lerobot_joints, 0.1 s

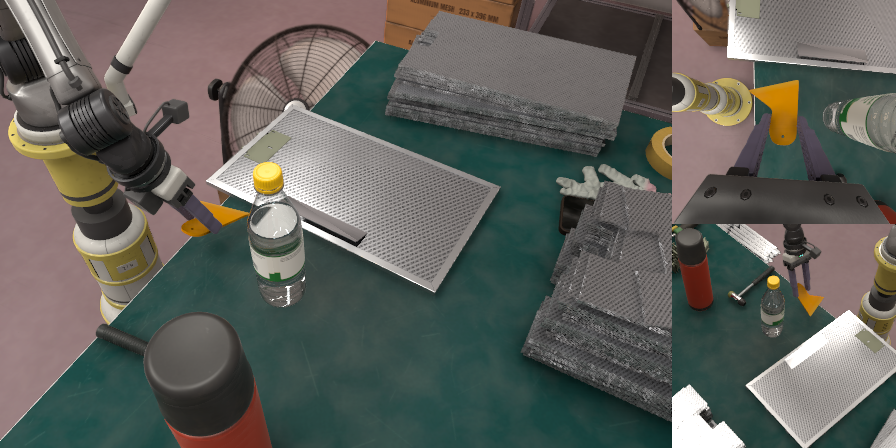R joints -5 16 24 93 26 54 53, 402 120 919, -9 35 -93, 91 41 7, 39. Camera 963 10 1515, -57 34 -75, 52 85 -1
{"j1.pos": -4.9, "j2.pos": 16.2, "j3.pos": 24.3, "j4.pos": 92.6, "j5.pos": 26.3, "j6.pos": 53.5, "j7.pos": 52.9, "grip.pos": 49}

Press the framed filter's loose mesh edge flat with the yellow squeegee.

{"j1.pos": -17.2, "j2.pos": 9.5, "j3.pos": 22.9, "j4.pos": 97.8, "j5.pos": 10.0, "j6.pos": 44.2, "j7.pos": 77.4, "grip.pos": 37}
